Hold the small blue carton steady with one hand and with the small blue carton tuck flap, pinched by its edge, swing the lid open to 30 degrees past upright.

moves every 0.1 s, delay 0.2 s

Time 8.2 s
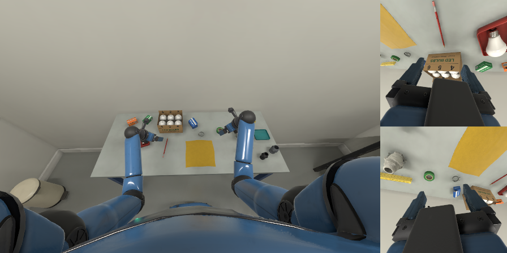C553 R558673372481593532417502445094e557648280 L439687367528586544410507543094e439649264

hold
B501497502
B504490509
B507480517
B511470525
B515461532
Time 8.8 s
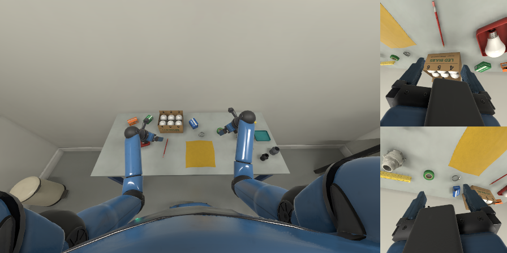C553 R558673373481593532417502445094e557648280 L440687367528585544410507543094e440649265

B518454539
B520448544
B523444548
B525441552
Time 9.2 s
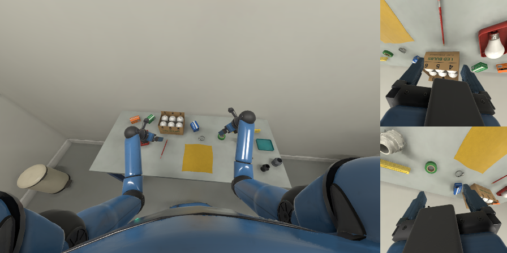C553 R558673373481593532417502445094e555648278 L439687367528586544410507543094e437649264

B525440553
B524440553
B524441551
B523444548
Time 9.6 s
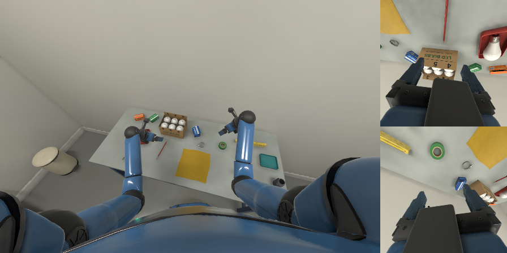C553 R558673373481593532417502445094e555648278 L439687367528586544410507543094e437649264

B520449544
B517455539
B514463532
B511472524
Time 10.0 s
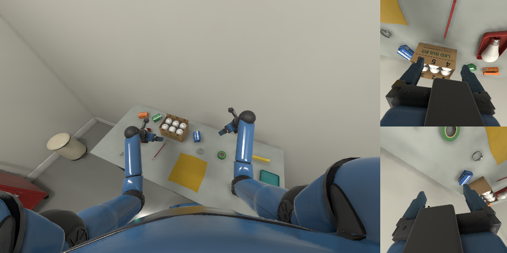C553 R557673372480593532417502445094e554648278 L438687367528586543410507543094e436649264

B507481516
B503491508
hold
hold
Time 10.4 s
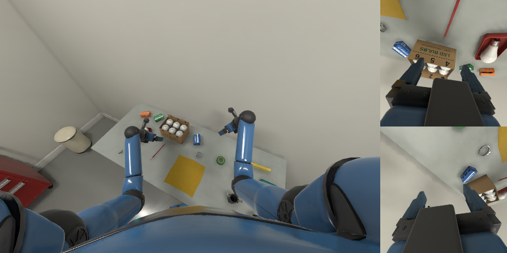C553 R557674372481593532417502445094e555648279 L439687367528586543410507543094e438649263

hold
hold
hold
hold
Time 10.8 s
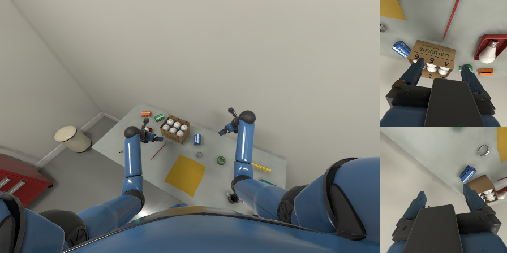C553 R558673373481593532417502445094e557648281 L439687367528586544410507543094e440649265

R501503500 L501503500
R499509499e500509500 L499509499e500509500
R499517499e500518500 L499517499e500518500
R499523500e500522499 L499523500e500522500
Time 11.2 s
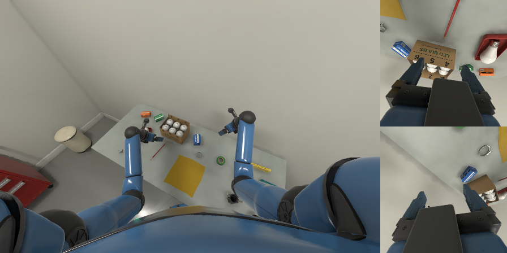C553 R557674372481593532417502445094e556647280 L439688367528586544410507543094e439649264

R500525501e500521499 L500525501e500521499
R500523500e500521499 L501523500e500521499
R501520500e500521500 L501520500e500521500
R500519500e500521500 L500519500e500521500
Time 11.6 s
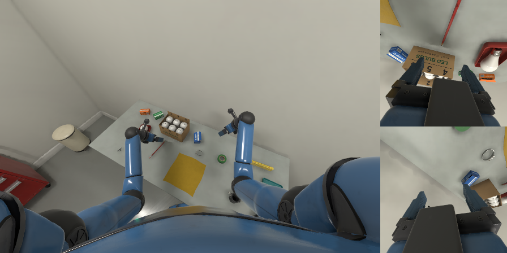C553 R558675372481593532417502445094e557647279 L439689367528586544410507543094e439648264

R500517499e500520501 L499517499e500521500
R500510499e500517502 L499511499e500518501
R500503500
hold
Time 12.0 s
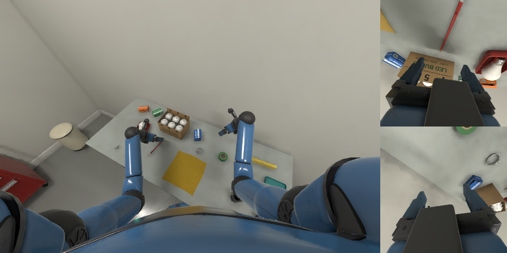C553 R558674372481593532417502445094e557647280 L439688367528586544410507543094e439648264

hold
hold
hold
R497500501500495499460 L506496499501504503478
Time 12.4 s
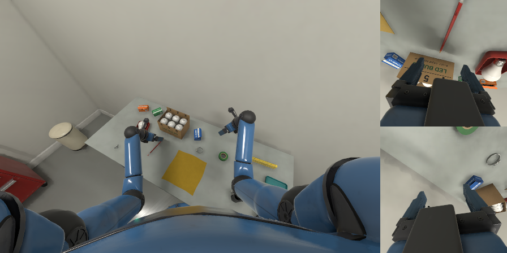C553 R558673372481593532417502445094e557648280 L439687367528586544410507543094e439649264

R495501502501488499460 L513490497502510508500
R491501503502478498460 L525481495504519515500
R487500505502469498500 L537474492506527521500
R484499507504463498460 L546472489507532525500
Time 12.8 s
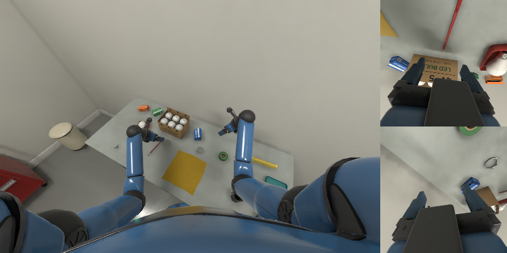C553 R556673373478593530425504434094e557647281 L443684366525587543415498553083e440649264

R483499507506459499460 L551474488507535527500
R482499507508458500464 L552478488508537527500
R482499508509459501500 L551482489508537527500
R482500508510459502500 L550488489507537527500
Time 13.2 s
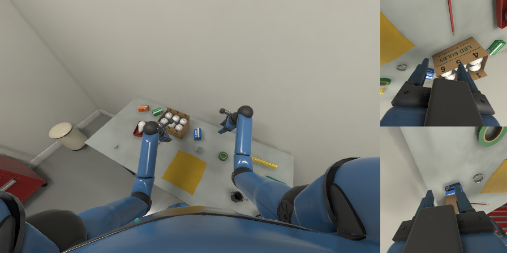C553 R548673376465591520473511404052e557644288 L464672362511589543458465584072e446650263

R482500508512459503500 L549493490507537527500
R483501507513460505500 L546499491508537527500
R482503507515460506500 L544505493508537527500
R482505506516461507500 L541512495508536528500
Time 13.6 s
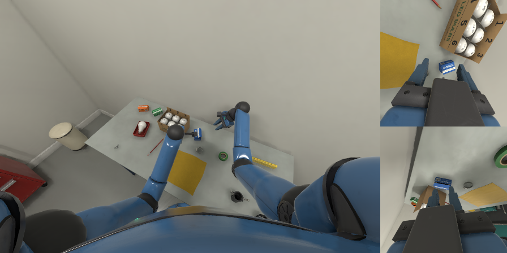C553 R541673380452587509533528410027e558640296 L486668357500586550527452583072e454650262

R482507505517462508500 L538518497509536528500
R482510504519464510500 L533526500509535527500
R482512503519466510500 L527532503509533526500
R485512502517472509500 L519532504508528523500
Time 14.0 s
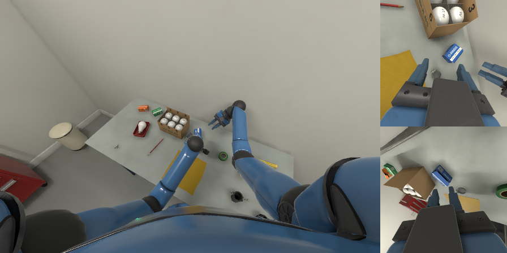C553 R532676382440580498571552452027e558635303 L503674356495578562583468546072e459650259

R488511501514479508500 L512529504506522518500
R492508500510486505500 L507521503505515512500
R495505500506492503500 L503513502503509507500
R498502500503496502500 L501506501
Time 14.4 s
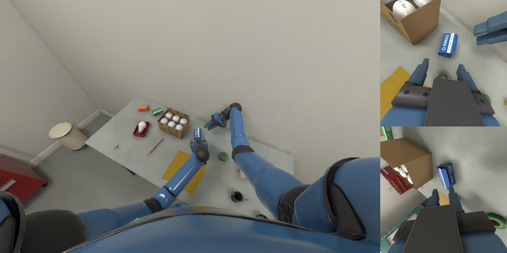C553 R526682383432573491573568495027e558631309 L511687358497570572600496508072e459650256

L500502500500501500500
L500500500
hold
hold
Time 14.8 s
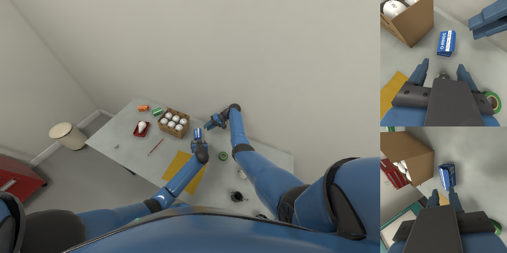C553 R526683383431571490572570501027e558630310 L512690358499568573600500502072e459650256

hold
R499499499 L499499500
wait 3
R499501500 L500507506500500500494
R499502500 L500514512
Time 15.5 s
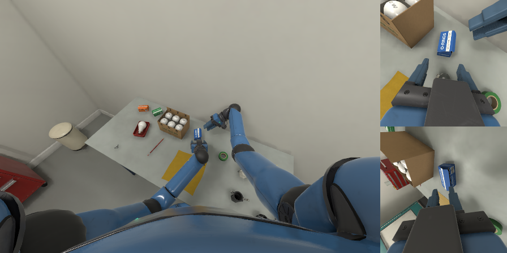C553 R525682383431571490572570501027e558630310 L512689358499568573600500502072e459650256

R498503500 L500517515
R497505500 L500518515500501500497
R497507499 L500516515
R496507499 L500515514
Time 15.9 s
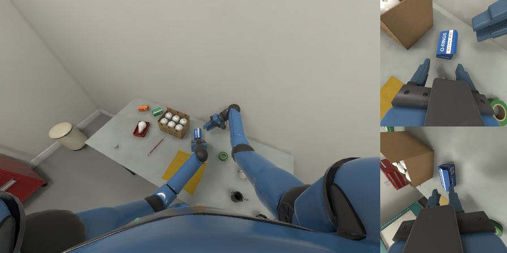C553 R525684383431571490572570501027e558630310 L512696363499568573600500502063e461649259

R496507499 L501512512
R496507499 L500510509
R496508499 L500506507
R496508499500501499500 L500504504500500500494
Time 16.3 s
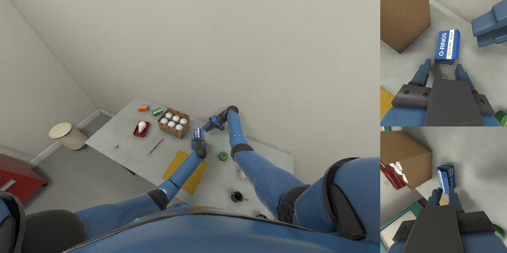C553 R523687382431571490572570501027e557630310 L512702369499568573600500501063e464647264

R496507499 L500502502
R496507499
R496507499 L500499500500500500494
R496507499 L500499499500500500494
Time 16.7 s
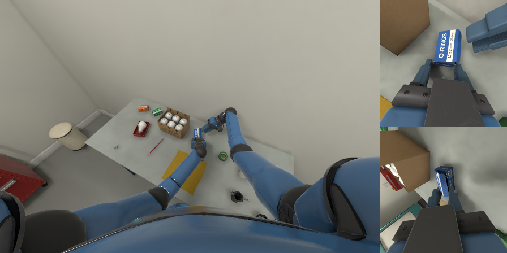C553 R521691382431572490572569501027e556630310 L512704371499568573600500501057e465647266

R497505500 L500499499500500500494
R499503500 L500500500500500500494
hold
hold
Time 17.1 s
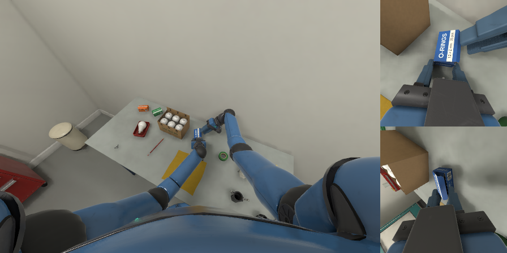C553 R520693382431572490572569501027e555630310 L512704371499568573600500501049e465647266

L500500499500500500494
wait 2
L500500500
R497502500
R494505499
R492507499501500501500
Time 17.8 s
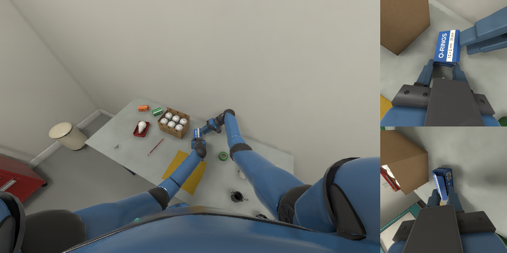C553 R520694382431572490572569501027e555630311 L512704371499568573600500501049e465647266

R493507499
R495504499500500500500
R497502500
R498501500
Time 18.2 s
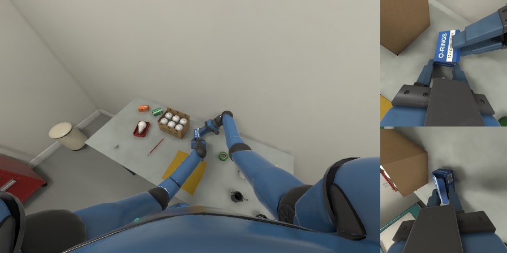C553 R517696381431571491572570501027e554630311 L512704371499568573600500501049e465647266

R498499500
R497495500
R496490500
R496488499
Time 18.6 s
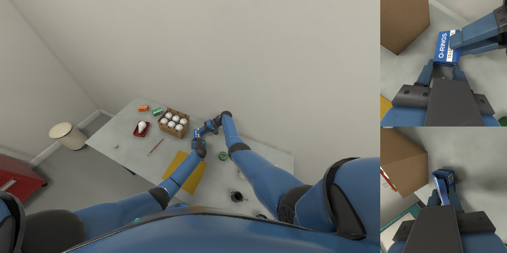C553 R516696381431572491572570501027e554629311 L512704371499568573600500501049e465647266

R495487499
R495488500
R496491500
R498495500
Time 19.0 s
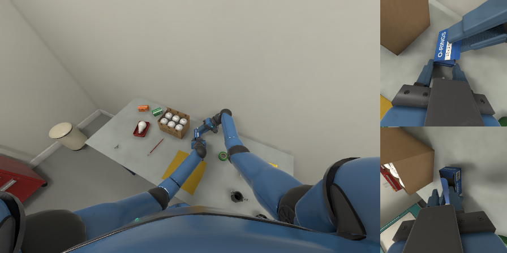C553 R514691381431572491572569501027e553631309 L512704371499568573600500501049e465647266

hold
hold
R500500500500500500473
hold
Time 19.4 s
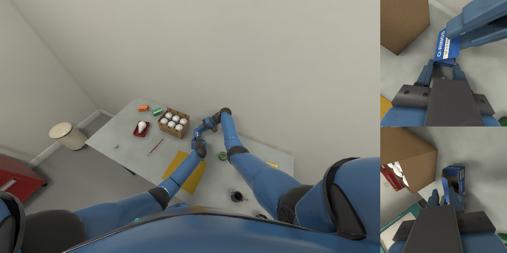C553 R513689381431572491572569501027e552632308 L512704371499568573600500501049e465647266

hold
hold
hold
hold
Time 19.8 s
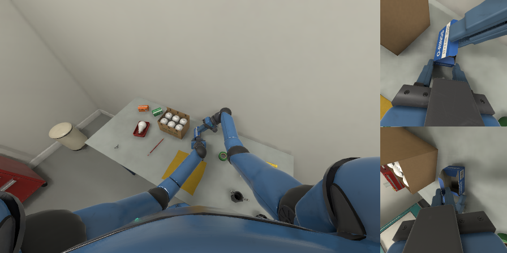C553 R513689381431572491572569501003e552632308 L512704371499568573600500501049e465647266

hold
R500499499
hold
R501499500
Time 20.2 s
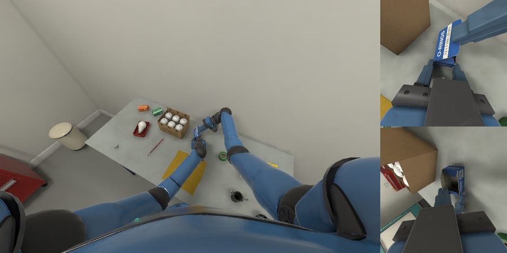C553 R513689381431572491572569501000e552632308 L512704371499568573600500502049e465647266

hold
hold
hold
R497498499500499499500
R494497499500499497500
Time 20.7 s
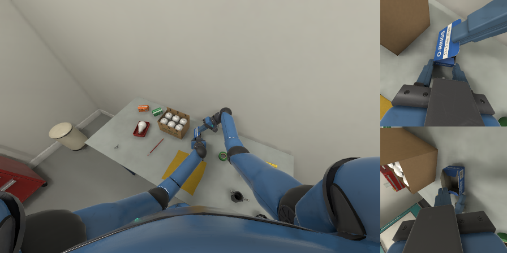C553 R513689381431572491572569501000e552632308 L512704371499568573600500501049e465647266

R491496499500500494500
R488495499500500492500
R486496499500500491500
R484498500500500489500
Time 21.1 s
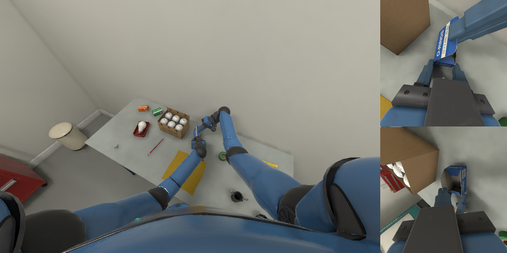C553 R511688381434575491575566501000e551633307 L511704371499568573600500502049e465647266

R484500500500499489500
R484502500500499489500
R484505500500500489500
R485507500500500489500
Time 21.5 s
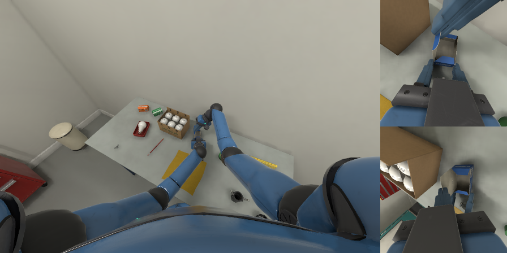C553 R504687381447584491585553501000e545632307 L512704371499568573600500502049e465647266

R487508500500500489500
R488510499500500489500
R490511499500500491500
R492511499500499493500
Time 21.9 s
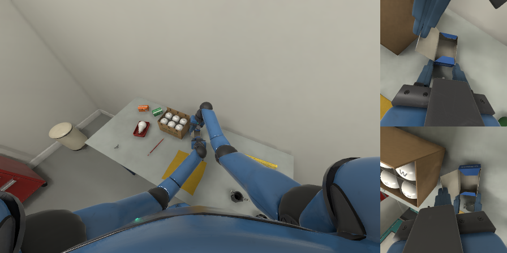C553 R498689381462592491592538501000e538630309 L512704371499568573600500502049e465647266

R494510500
R496509500500500499500
R498506500
hold
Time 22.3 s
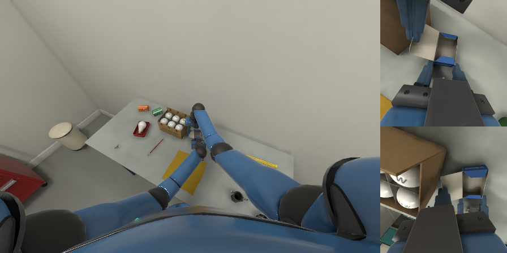C553 R494694381472596491596528502000e533628310 L512704371498568573600500502049e465647266

R500499499
R501496499
R504492499
R506488500
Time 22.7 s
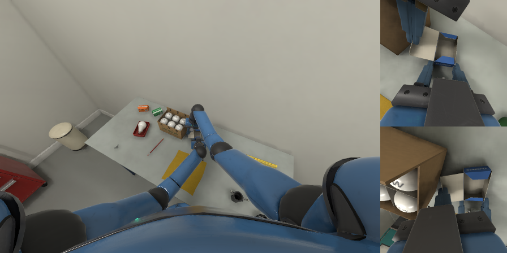C553 R493696381473596492596528501000e533627310 L512704371499568573600500502049e465647266

R509487499
R510488499
R509492499
R507495500499500500523
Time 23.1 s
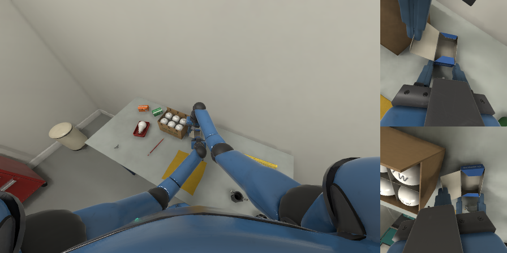C553 R496691381472596492596528501000e534629309 L512704371499568573600500502049e465647266

hold
hold
hold
hold
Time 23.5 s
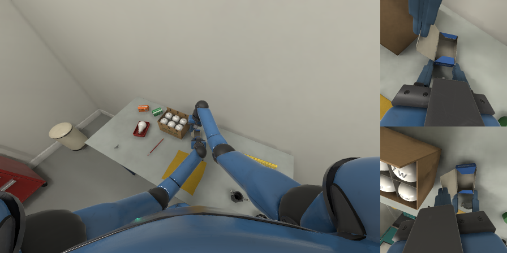C553 R499688381472596491596528501000e536629309 L512704371499568573600500501049e465647266

R500499500
R500498500
R502494500
R503488500
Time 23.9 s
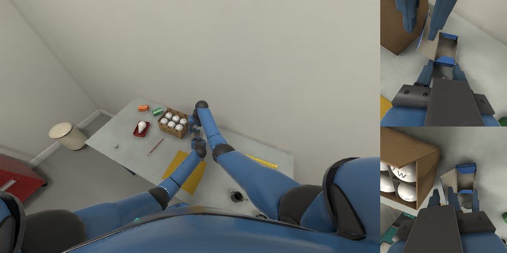C553 R499688381472596491596528501023e536629309 L512704371499568573600500501049e465647266

R506480501
R508474501
R507476501
R505482500
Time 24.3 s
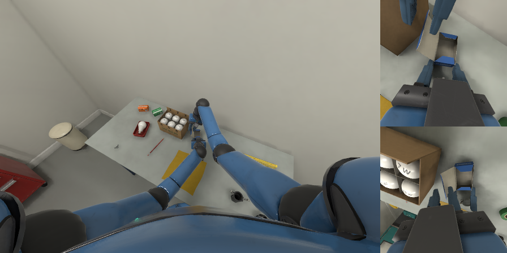C553 R500683381472596491596528501023e537629309 L512704371499568573600500501049e465647266

R502490500
hold
hold
hold
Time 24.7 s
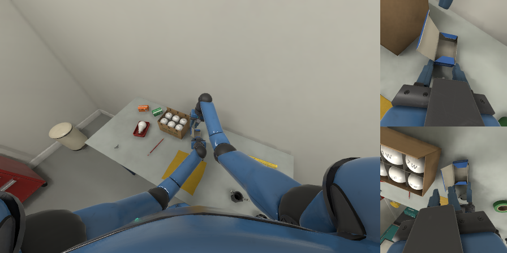C553 R503675382472596491596528501023e537629310 L512704371499568573600500501049e465647266

L500500500500500500523
hold
hold
hold
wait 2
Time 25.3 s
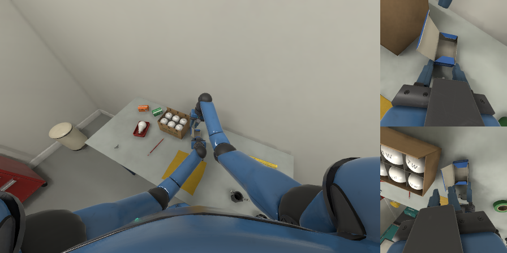C553 R503675382472596491596528501023e537629310 L512704371499568573600500501056e465647266

R501499500500500500540 L500499499500500500503
R501497500500500500540 L500496497
R501495500501500500540 L500491493500500500508
R502493500500500500540 L500484486
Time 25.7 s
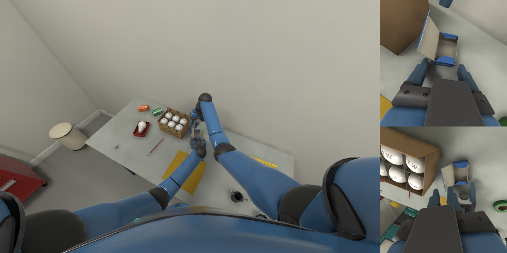C553 R503675382472596491596528501023e537629310 L512704371499568573600500501075e465647266

R503491500500500500540 L500479480500500500508
R503489501500500500535 L500476479
R502491501 L500477480500500500503
R501493500 L500483485
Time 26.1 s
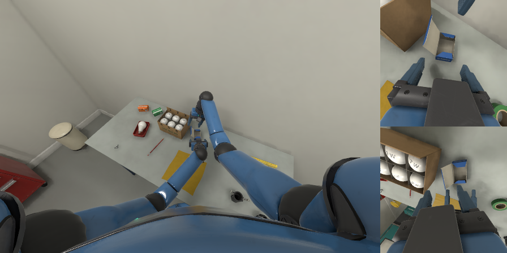C553 R504672382472596491596528501071e538629310 L512696364499568573600500501091e462649261

R501496500 L500490491
L500495496
L500498499
hold
